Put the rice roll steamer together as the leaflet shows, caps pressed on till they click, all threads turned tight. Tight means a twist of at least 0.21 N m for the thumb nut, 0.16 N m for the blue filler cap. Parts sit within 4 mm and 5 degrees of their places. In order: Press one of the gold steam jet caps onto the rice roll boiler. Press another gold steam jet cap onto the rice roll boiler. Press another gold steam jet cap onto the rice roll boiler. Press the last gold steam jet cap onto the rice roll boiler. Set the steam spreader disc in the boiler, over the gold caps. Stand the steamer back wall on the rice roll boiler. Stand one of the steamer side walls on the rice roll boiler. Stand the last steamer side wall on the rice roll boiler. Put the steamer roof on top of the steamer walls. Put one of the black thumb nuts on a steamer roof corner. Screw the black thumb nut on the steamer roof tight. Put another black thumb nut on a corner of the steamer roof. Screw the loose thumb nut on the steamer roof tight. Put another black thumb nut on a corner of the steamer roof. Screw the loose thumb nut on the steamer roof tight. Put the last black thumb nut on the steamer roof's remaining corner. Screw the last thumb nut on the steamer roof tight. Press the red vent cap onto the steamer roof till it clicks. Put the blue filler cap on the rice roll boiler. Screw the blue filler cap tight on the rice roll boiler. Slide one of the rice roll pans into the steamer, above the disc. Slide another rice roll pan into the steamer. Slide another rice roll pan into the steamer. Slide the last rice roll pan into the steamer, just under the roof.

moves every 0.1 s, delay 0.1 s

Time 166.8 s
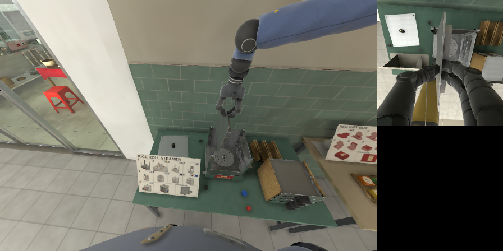C546 R551611381499600500600501490000t500490676i515509678m485508678e636486323

hold
hold
R491498499t500527485i500478488m500478488
R483501500
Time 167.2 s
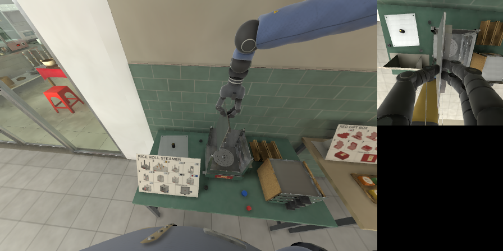C546 R551611381499600500600501490000t500490676i515509678m485508678e636486323

R479507501500500499500
R479511502
R486513501
R495512499
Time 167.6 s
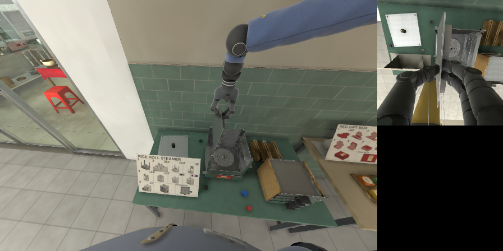C546 R544615382500600500600500490000t500490676i515508677m485508678e630487329

R500506498
hold
hold
hold
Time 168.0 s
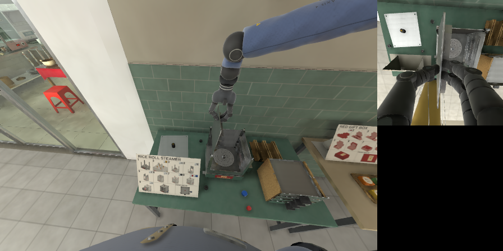C546 R543619382500600500600500490000t500490676i515508677m485508678e629490331

hold
hold
R499498499
R499501498
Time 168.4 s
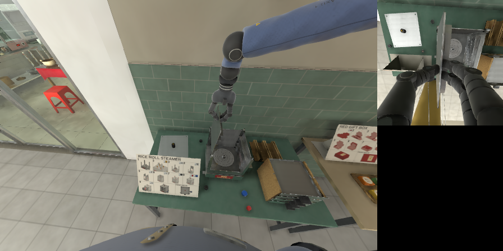C546 R543619382500600500600500490000t500490676i515508677m485508678e629490331

R499502498e500503502
R499503499e500503502
R498502499e500504502
R498503498e501505502
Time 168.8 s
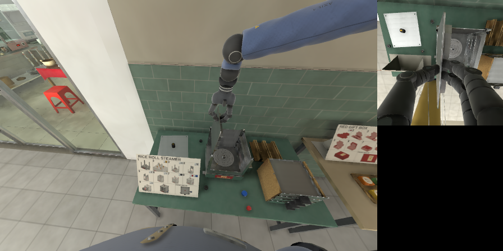C546 R543621382500600500600500490000t500490676i515508677m485508678e629491332

R498502498e501505502
R499502499e501505502
R499503499e501505502
R499503499e501506502
